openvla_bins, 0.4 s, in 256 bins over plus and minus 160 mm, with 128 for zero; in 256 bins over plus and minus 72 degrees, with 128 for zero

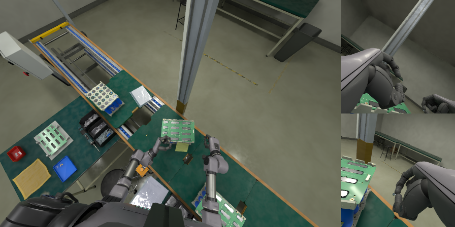R 255 196 845, -23 0 97, 33 -94 8, 0, tips 15 39 108, 21 50 110, 5 45 64, -12 42 58, -28 39 52. L 8 194 775, 99 -11 9, 11 99 6, 4, tips 16 -32 109, 22 -60 110, 5 -44 74, -11 -40 66, -27 -38 59. Base. Camera 1829, 0 -36 -93

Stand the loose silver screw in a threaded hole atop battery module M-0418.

81 113 120 145 113 111 0 128 128 128 128 128 128 128 128 128 128 128 128 128 128 128 100 155 123 107 143 122 11 128 128 128 128 128 128 128 128 128 128 128 128 128 128 128 128 128 128
